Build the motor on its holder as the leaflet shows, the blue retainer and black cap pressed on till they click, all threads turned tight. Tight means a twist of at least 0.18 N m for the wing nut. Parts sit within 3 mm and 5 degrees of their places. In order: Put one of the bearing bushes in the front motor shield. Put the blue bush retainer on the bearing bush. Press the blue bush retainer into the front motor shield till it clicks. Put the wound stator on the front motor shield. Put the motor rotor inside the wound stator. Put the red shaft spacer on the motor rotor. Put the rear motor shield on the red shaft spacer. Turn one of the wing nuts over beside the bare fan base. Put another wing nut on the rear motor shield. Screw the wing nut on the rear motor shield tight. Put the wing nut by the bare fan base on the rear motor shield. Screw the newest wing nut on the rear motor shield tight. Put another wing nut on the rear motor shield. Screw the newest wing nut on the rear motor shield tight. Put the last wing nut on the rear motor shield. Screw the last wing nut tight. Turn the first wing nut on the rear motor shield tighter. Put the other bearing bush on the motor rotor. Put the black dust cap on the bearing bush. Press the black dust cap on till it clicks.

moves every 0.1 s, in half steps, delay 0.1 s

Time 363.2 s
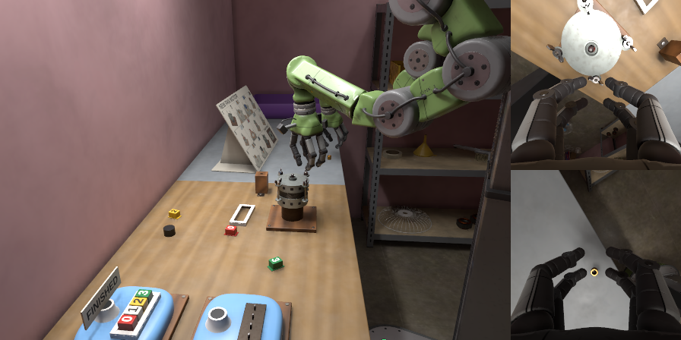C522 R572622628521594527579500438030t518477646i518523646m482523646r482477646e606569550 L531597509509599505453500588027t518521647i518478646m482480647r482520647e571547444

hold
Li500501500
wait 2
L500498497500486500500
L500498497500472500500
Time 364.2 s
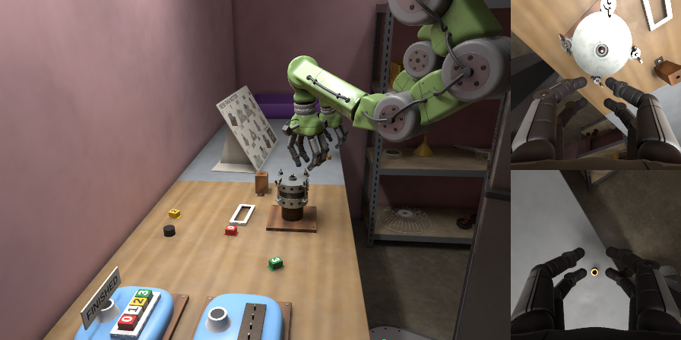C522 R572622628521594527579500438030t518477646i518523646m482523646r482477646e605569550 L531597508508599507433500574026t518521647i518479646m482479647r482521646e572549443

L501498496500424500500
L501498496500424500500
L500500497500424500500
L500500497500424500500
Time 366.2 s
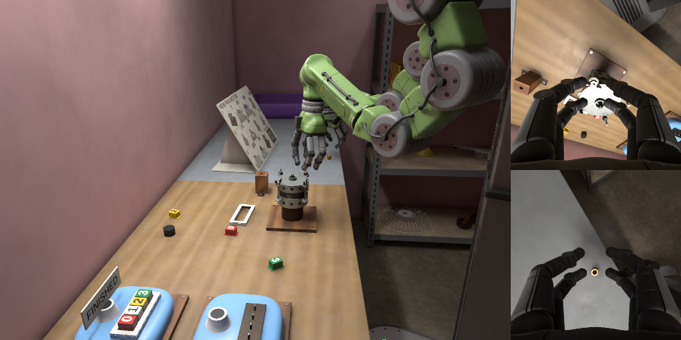C522 R572622629521594527579500438030t518477646i518523646m482523646r482477646e605568550 L529597507491599495541499409026t518521647i518479646m482479647r482521646e572559446

L500500497502424501500
L498498496500424500500
L498500496500424500500
L498500496500428500500
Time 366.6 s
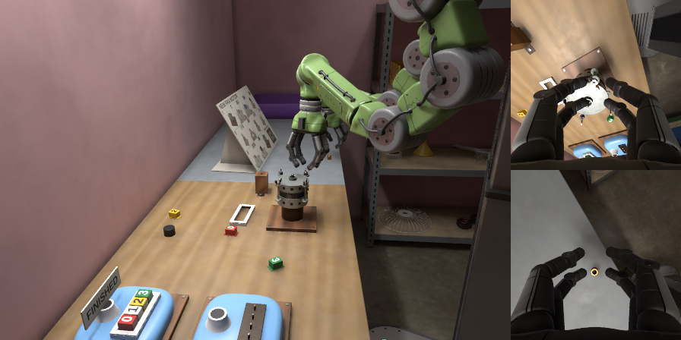C522 R572622628521594527579500438030t518477646i518523646m482523646r482477646e605567550 L529597506494599492579500439026t518521647i518479646m482479647r482521646e570557448

L500504497500440500500
Re499502502 L500510497500456500500e496504505
L500520497502474501500
L501526496500488500500t500496500i500502500m500503500r500498500
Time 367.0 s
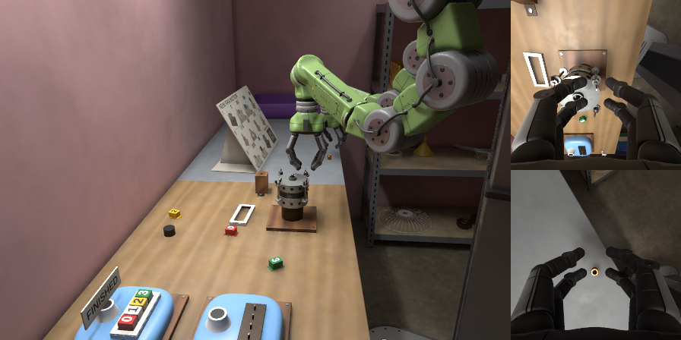C522 R572622628521594527579500438030t518477646i518523646m482523646r482477646e606568550 L529598506499599489599500485026t518521647i518479646m482479647r482521646e569558450

L501518496500496500500t500494500i500504500m500505500r500496500
L499506494t500494500i500504500m500505500r500496500
Lt500494500i500504500m500505500r500495500
L501500496t500494500i500504500m500505500r500495500
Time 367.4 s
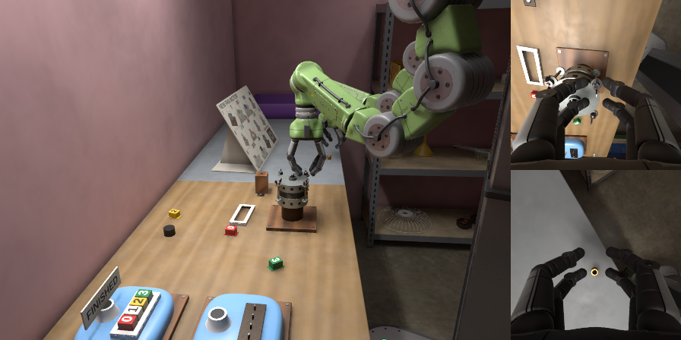C522 R572622628521594527579500438030t518477646i518523646m482523646r482477646e606568550 L529602506499599489600500491018t518516647i518482646m482483647r482518646e569560449

Lt500494500i500504500m500505500
Lt500494500i500504500m500506500r500495500
Lt500494500i500504500m500506500r500495500
Li500504500m500506499r500495500
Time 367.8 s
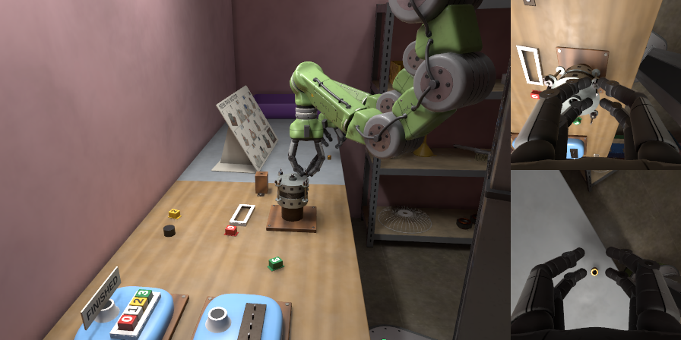C522 R572622628521594527579500438030t518477646i518523646m482523646r482477646e606568550 L529602506499599489600500491006t518509647i518486646m482489647r482513646e569560449

L500498497500506500500t500499499i500505500m500505499r500495500
L498500496500534500500t500500499i500505500m500504500r500495500
L497500497500564500500i500501500r500495500
L497500500500580500500t500481490i500524486m500523486r500476486
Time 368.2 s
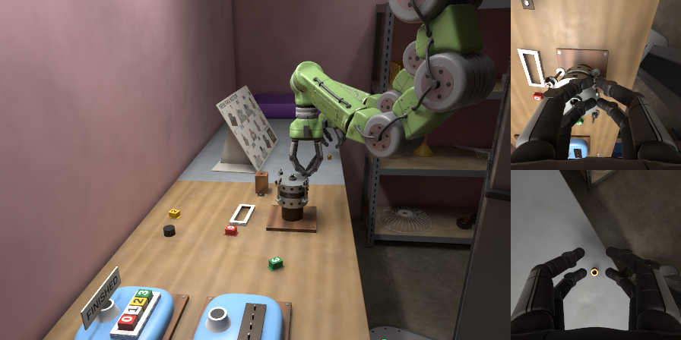C522 R572622628521594527579500438030t518477646i518523646m482523646r482477646e605568550 L529602506498599489598500481001t519507647i518490647m482494647r482508647e569560449

L497500500500584500500t500466477i500545464m500543463r500457464
L500500500500586500500t500458462i500555441m500551440r500449441
L502500501500580500500t498459463m500550443r500450444
L504498501500554500500t495462466r500450445
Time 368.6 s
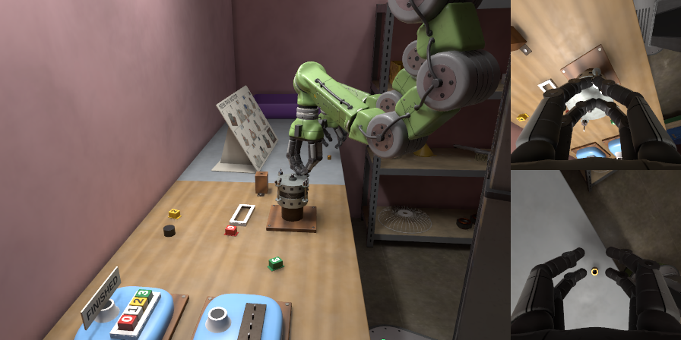C522 R572622628522594527579500438030t518477646i518523646m482523646r482477646e605568550 L527602506493599492572500430000t522502645i518489647m482496645r482505645e570560447

Lt494465469i500555442r500450446
hold
hold
Re499500502 L506498499501532498500e502490494
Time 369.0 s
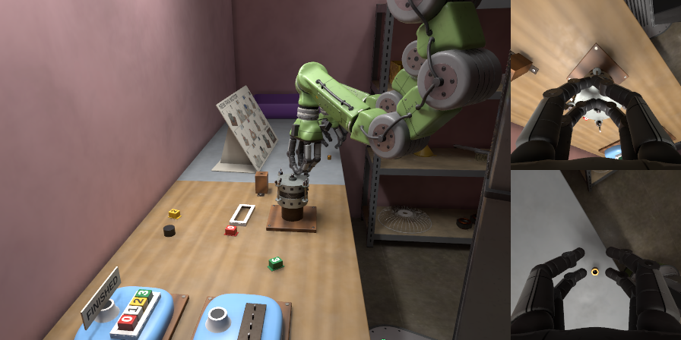C522 R572622628522594527579500438030t518477646i518523646m482523646r482477646e606568550 L526602506491599494554500416000t522499643i518488647m482496645r482505645e571559446

L507498501501556498500
L507498501501546498500
L507498498t494466470i501556442
Li502556442
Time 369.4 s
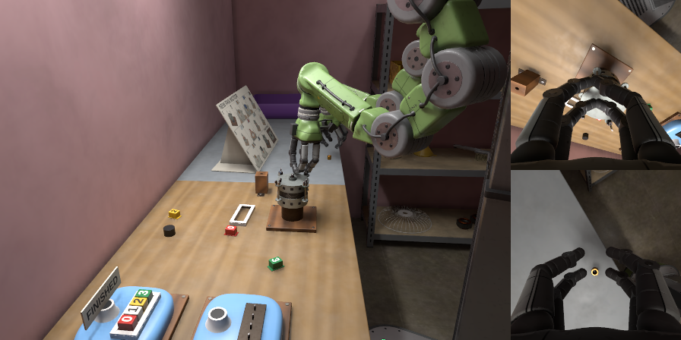C522 R572622628521594527579500438030t518477646i518523646m482523646r482477646e606568550 L526602507489599496534500406000t522499643i518488647m482496645r482505645e572558445

Li502556442
Lt496472479i502549460m500543462r500457463
Lt498490494i501521490m500518490r500482490
Lt500501500i500500501m500500501r500500501
Li500499500m500499500r500501500
Lt500502500i500499500m500499500r500501500
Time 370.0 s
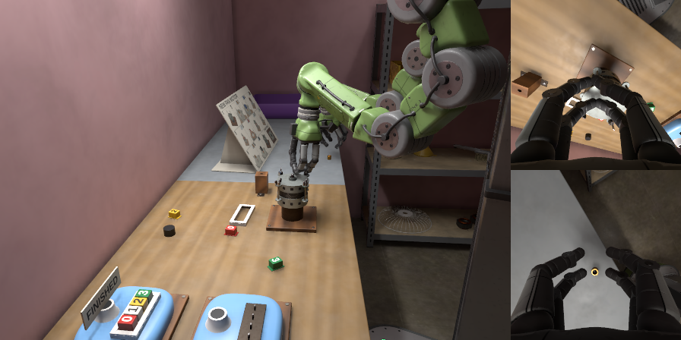C522 R572622628522594527579500438030t518477646i518523646m482523646r482477646e606568550 L526602507489599497531501405000t523500644i518487648m482495646r482506646e572558444

L507500498498502499500t499502500i500501499m500499499r500501499
Lt499508500i500499498m500495499r500504499
Lt498515502i500494497m500488500r500511500
Lt497516502i500492497m500487501r500512501
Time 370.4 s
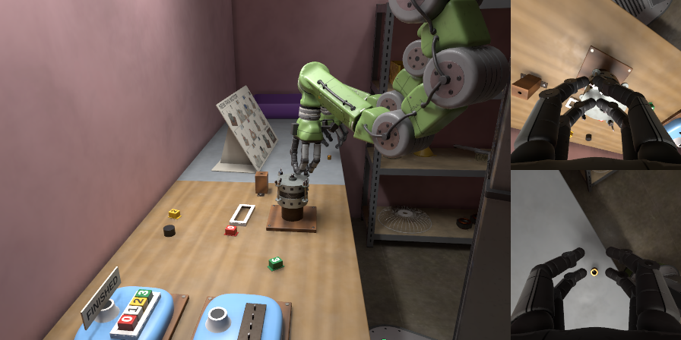C522 R572622628521594527579500438030t518477646i518523646m482523646r482477646e606568550 L527602507490599497530500405006t522504644i518482648m482493646r482509646e572558445

Lt497511502
Lt498506501i500498500
Li500503501
L500494497i500504501m500499500
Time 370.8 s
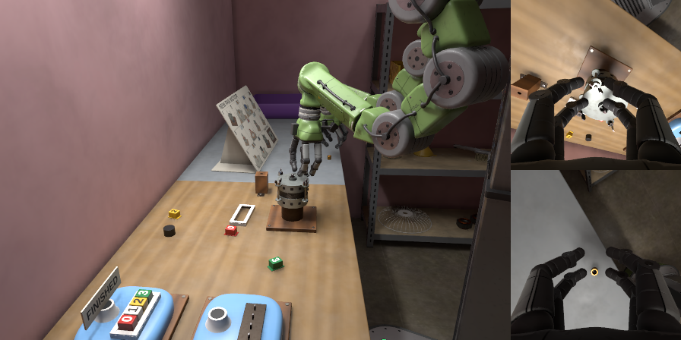C522 R572622628521594527579500438030t518477646i518523646m482523646r482477646e606568550 L527602507490599497530500404029t519519646i518475646m482480646r482520646e572558445

L500476497500498500500m500499500
L496460499500492500500
L483466502500472500500
L469484503500448500500
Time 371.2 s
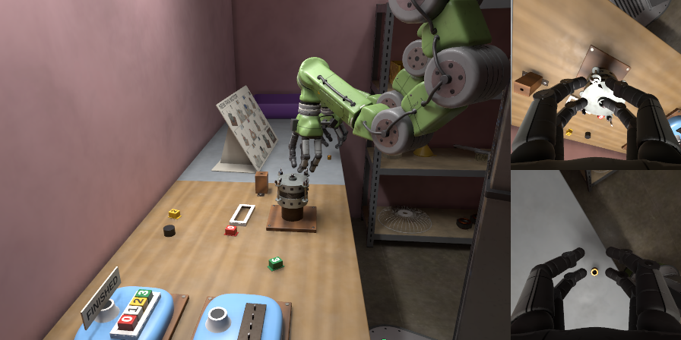C522 R572622628521594527579500438030t518477646i518523646m482523646r482477646e605568550 L527598507490599496532500405026t519521646i518479646m482479647r482520646e571556445

L458496504500434500500
L455502504500428500500
L456504503500428500500e469498531
L458504501502430501500e469494529
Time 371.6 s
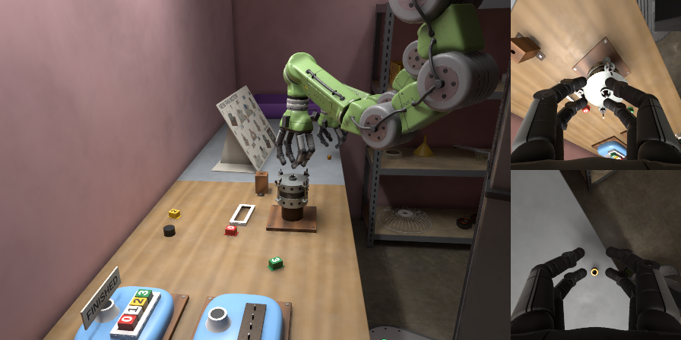C522 R572622628521594527579500438030t518477646i518523646m482523646r482477646e605568550 L520596508493599493564499423026t519521646i518479646m482479647r482520646e566556452

L466506501502442501500e474498522
L474512500500456503500e480504518
L486520499499474502500
L493526499500488500500t500498500i500502500m500503500r500498500
